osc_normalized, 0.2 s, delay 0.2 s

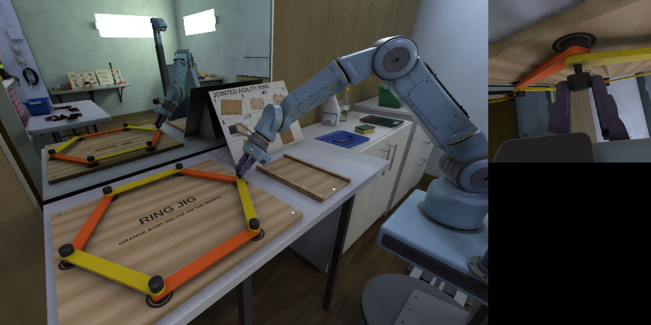R 528 487 68, 15 68 -72, -97 22 0, 22. Base. Camera 23 867 399, 70 -56 -44, -63 -77 -3

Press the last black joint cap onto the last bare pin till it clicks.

[0.000, 0.002, -0.046, 0.000, 0.000, 0.000, 1.00, 0.000, 0.000, 0.000]
